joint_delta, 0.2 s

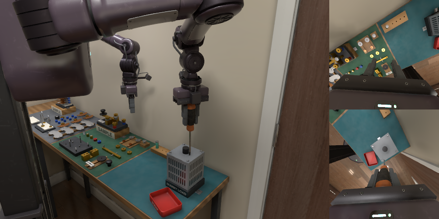R joints 100 16 -111 98 -70 7 82, 446 -26 313, 1 0 -100, 100 0 1, 29. L joints 96 85 -122 125 -68 -14 -57, 314 341 248, 0 0 -100, -9 -100 0, 44. Torso joints 944. Base. Camera 116 -721 647, 30 88 -36, 94 -33 -1

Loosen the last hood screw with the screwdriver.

R496506500512498495775471 L498499499498503499499500 T501 B500500500
